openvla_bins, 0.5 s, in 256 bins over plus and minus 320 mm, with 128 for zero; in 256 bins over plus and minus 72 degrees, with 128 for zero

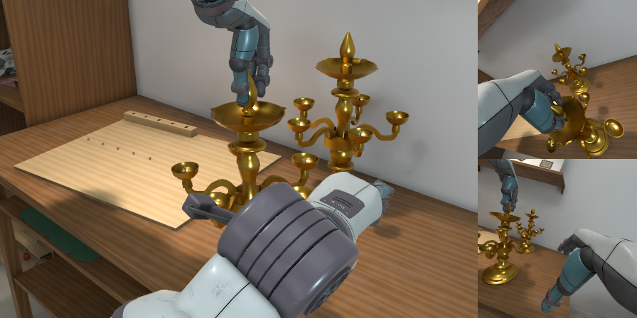R 106 108 676, 5 56 83, 64 -66 40, 119, tips 21 -14 152, 30 130 154, 6 130 155. L 16 -114 933, 4 90 44, -34 42 -84, 26, tips 21 -33 153, 33 -79 155, 9 -79 155. Base. Camera 664, -3 -91 -42

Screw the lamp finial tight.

128 128 128 128 128 128 255 128 128 128 128 128 128 128 128 128 128 128 128 130 190 157 19 129 125 127 128 130 127 128 130 128 128 128 128
